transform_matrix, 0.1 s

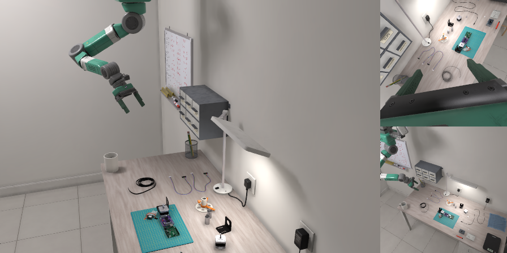R 353 -89 446, 50 41 -76, 64 -77 0, 110. Base. Camera 2054 -397 1008, -88 31 -36, 33 94 0
matrix: 0.591 0.636 0.497 0.353 0.485 -0.772 0.412 -0.089 0.645 -0.002 -0.764 0.446; gripper: 0.110
base: 0.000 0.000 0.000

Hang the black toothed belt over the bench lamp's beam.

matrix: 0.591 0.635 0.497 0.353 0.483 -0.772 0.412 -0.089 0.646 -0.003 -0.763 0.421
